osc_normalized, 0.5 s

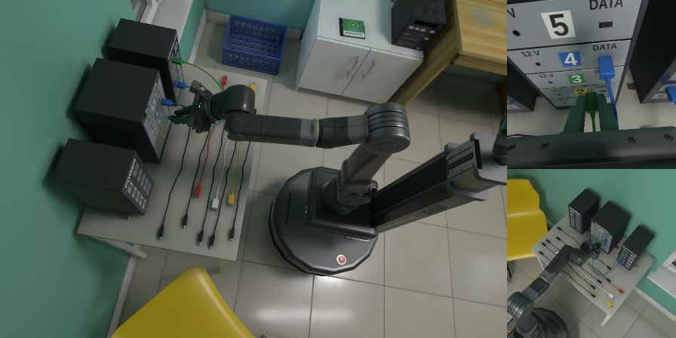R 697 -12 931, 79 2 -62, 2 -100 0, 17. Base. Camera 486 435 1754, -4 -37 -93, -98 -17 11

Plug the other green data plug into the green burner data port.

[0.067, -0.118, -0.001, -0.009, 0.001, -0.011, 1.00, 0.000, 0.000, 0.000]
